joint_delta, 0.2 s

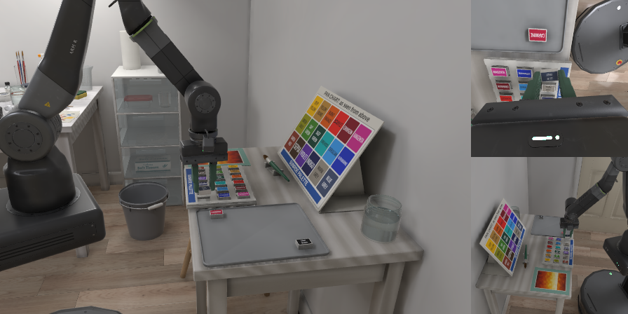R joints 19 35 107 0 39 87, 406 -192 858, 0 0 -100, -96 28 0, 30. Torso joints 431. Base. Camera 2 -936 1292, 51 77 -39, 83 -55 2

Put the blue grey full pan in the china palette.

R488509502508489570496 B500500500
